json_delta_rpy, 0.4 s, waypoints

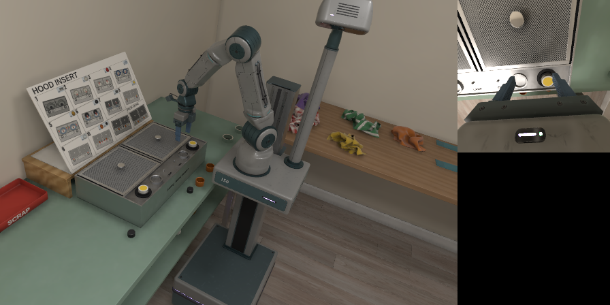R 87 -330 1019, 1 1 -100, -100 -2 -1, 78. Base. Camera 1237 294 1834, -79 -27 -56, -42 89 16

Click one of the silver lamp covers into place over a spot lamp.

{"arm": {"position": {"x": -149.7, "y": 20.9, "z": 0.0}, "rotation": {"roll": 0.0, "pitch": 0.4, "yaw": -0.1}}, "base": {"forward": 0.2, "left": 0.0, "turn_left": 0.0}}
